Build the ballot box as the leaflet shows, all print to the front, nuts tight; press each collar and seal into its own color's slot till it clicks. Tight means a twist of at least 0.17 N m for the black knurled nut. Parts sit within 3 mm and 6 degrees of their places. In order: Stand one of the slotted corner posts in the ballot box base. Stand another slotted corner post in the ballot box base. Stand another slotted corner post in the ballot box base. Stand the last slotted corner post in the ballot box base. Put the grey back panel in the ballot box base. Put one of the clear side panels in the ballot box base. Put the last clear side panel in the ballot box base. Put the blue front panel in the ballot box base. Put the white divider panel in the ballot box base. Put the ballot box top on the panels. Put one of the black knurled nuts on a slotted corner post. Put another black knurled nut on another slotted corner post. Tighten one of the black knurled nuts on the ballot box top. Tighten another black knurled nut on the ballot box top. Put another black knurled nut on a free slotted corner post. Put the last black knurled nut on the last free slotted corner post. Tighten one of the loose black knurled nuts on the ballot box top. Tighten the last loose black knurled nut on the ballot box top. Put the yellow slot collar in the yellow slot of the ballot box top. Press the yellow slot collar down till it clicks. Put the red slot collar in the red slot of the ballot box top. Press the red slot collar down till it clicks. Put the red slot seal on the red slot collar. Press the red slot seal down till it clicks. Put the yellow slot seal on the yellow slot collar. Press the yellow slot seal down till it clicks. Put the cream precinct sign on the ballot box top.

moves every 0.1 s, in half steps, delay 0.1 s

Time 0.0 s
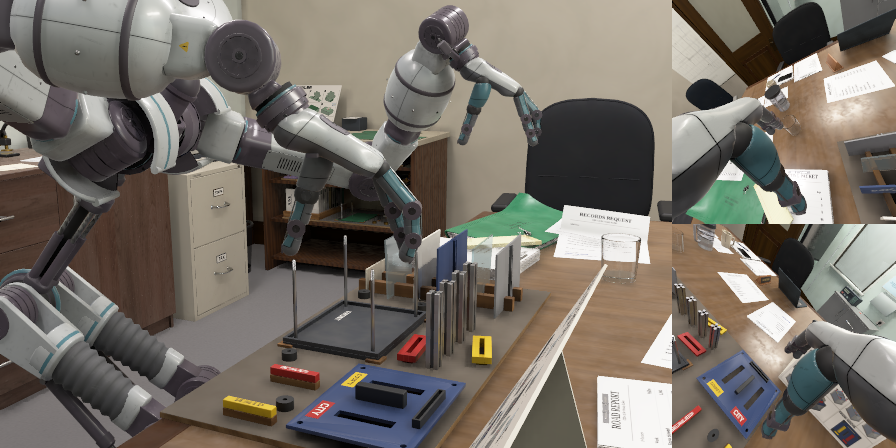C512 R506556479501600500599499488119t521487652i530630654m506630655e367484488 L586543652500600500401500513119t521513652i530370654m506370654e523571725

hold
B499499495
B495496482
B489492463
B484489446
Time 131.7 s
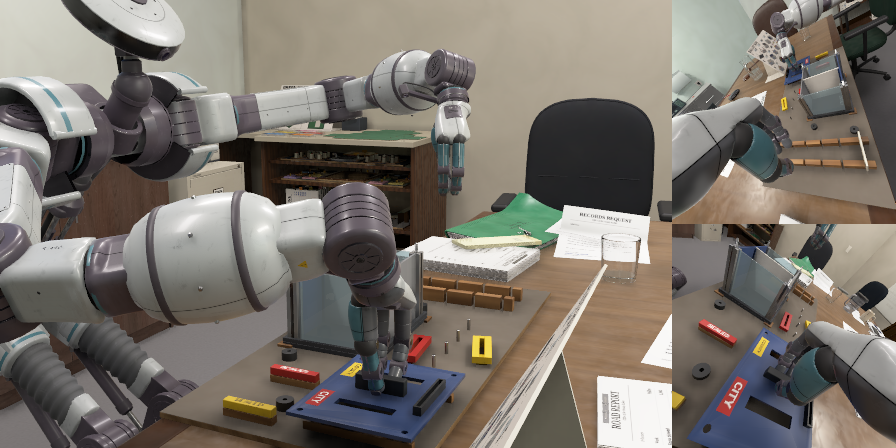C512 R517598487501600500545499589009t521543653i534573655m509573654e400563471 L557565632500600500498500600018t521461654i534422654m509423654e503528754

R500388504501500502500e518454496
R499394521e517460498
R498406541e515466499
R496432573e506480499
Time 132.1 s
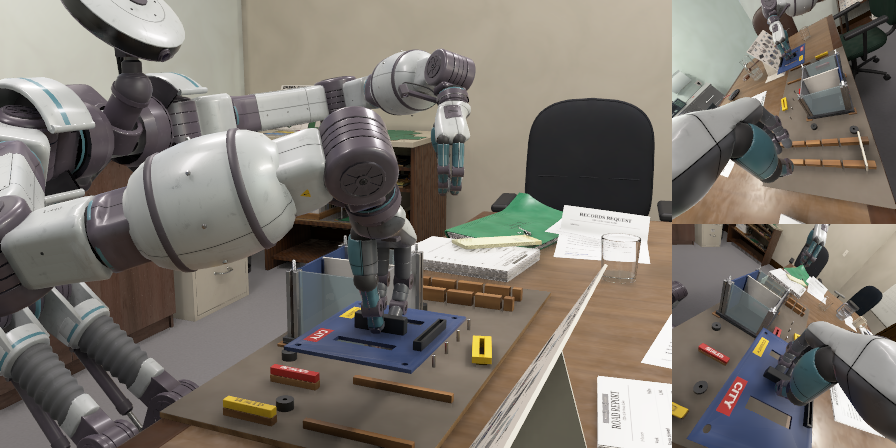C512 R516577489501600500545499589009t521543653i534573655m509573654e403554470 L557565632500600500498500600018t521461654i534422654m509423654e503528754

R494454597e504490500
R491474609e503500501
R492480611e506502504
R492488611e512504505
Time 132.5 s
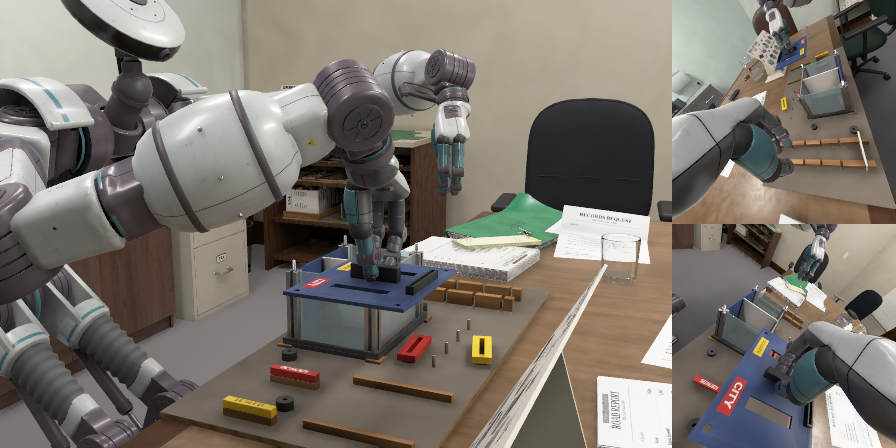C512 R515568509500600500545500589009t521543653i534573655m509573654e404553471 L557565632500600500498500600018t521461654i534422654m509423654e503528754

R492488611e514506506
R490488612e521502507
R491488614e528504511
R493488613e530500512
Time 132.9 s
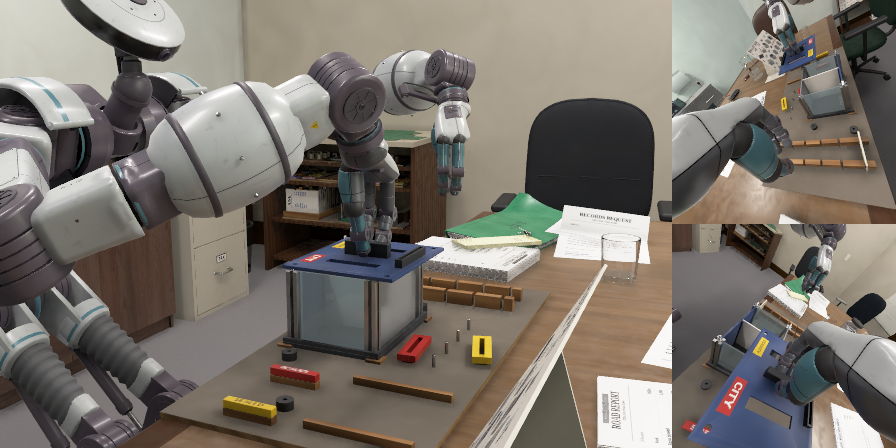C512 R513566528500600500545500589009t521543653i534573655m509573654e407554472 L557565632500600500498500600018t521461654i534422654m509423654e503528754

R493490613e534500515
R492494611e537500517
R491504605e538504519
R493520586e528512515
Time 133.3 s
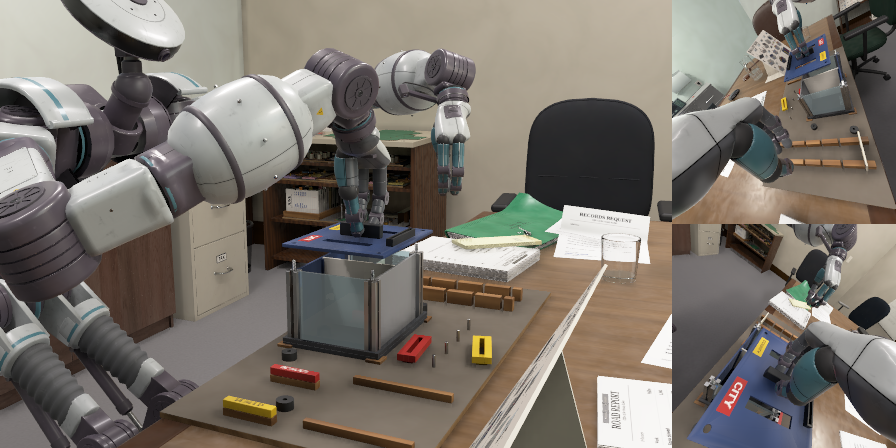C512 R512564554500600500545500589009t521543653i534573655m509573654e416554476 L557565632500600500498500600018t521461654i534422654m509423654e503528754

R495532563
R497532535
R498524514
R499512503
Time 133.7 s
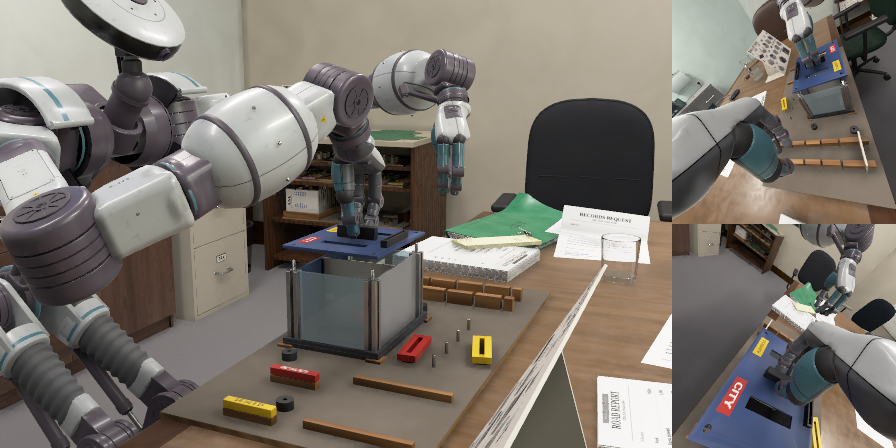C512 R511570565500600500545500589009t521543653i534573655m509573654e418557478 L557565632500600500498500600018t521461654i534422654m509423654e503528754

hold
hold
hold
Rt502511497
hold
